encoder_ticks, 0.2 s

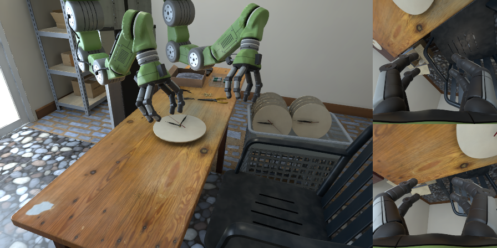R joints -14 -5 79 60 130 135 32, 585 -71 161, 45 11 -88, -36 93 -6, 66, tips 19 -41 143, 18 41 143, -18 41 143, -18 -41 143. L joints 10 2 77 54 85 -149 -16, 589 198 171, 35 -30 -89, -11 92 -36, 66, tips 18 41 147, 18 -41 147, -18 -40 147, -18 41 147. Torso joints 488. Camera 1157 -289 489, -77 39 -51, 44 90 2
1888,1994,2951,2726,3523,3585,2411,66,19,-41,143,18,41,143,-18,41,143,-18,-41,143,2167,2075,2924,2663,3011,348,1871,66,18,41,147,18,-41,147,-18,-40,147,-18,41,147,488

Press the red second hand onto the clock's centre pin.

done
